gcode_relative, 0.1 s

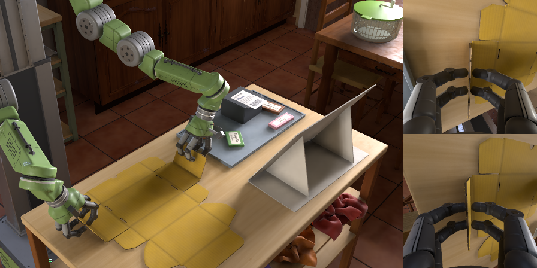R 604 -208 42, 1 40 -92, 1 92 40, 6, tips 18 -11 130, 18 11 131, -18 10 131, -18 -11 131. L 608 205 41, 0 -40 -91, -1 -91 40, 5, tips 18 11 131, 18 -10 131, -18 -10 131, -18 10 131. Base. Camera 1498 -717 1068, -55 60 -59, 73 69 3

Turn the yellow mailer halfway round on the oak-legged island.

T1 G91 G1 X0.0 Y0.0 Z0.0 A0.0 B0.0 C0.0 S0.0
T1 M100 (thumb) 0.0 1.5 0.0
T1 M100 (index) 0.0 -1.1 0.0
T1 M100 (middle) 0.0 -1.4 -0.2
T1 M100 (ring) 0.0 1.6 -0.1
T2 G91 G1 X0.0 Y0.0 Z0.0 A0.0 B0.0 C0.0 S0.0
T2 M100 (index) 0.0 1.3 -0.2
T2 M100 (middle) 0.0 1.3 -0.1
T2 M100 (ring) 0.0 -1.3 -0.2
